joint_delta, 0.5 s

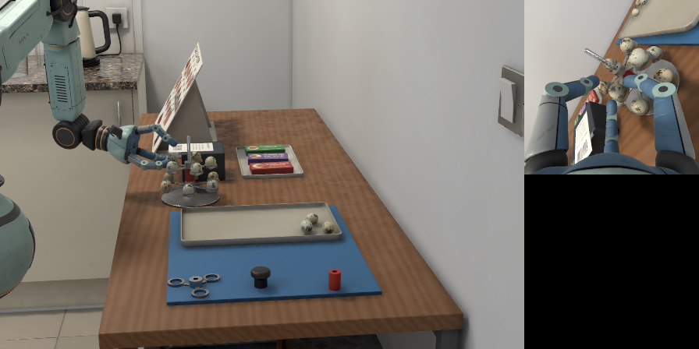R joints -42 56 106 -91 83 -18, 481 136 103, 68 -71 -20, -21 8 -98, 42, tips 0 -29 146, 25 14 146, -25 15 146. Torso joints 290. Base. Camera -391 -1524 637, 54 79 -30, 82 -57 -1

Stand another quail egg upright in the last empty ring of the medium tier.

R499537478488563569501t500500500i501500500m500500500 B500500500
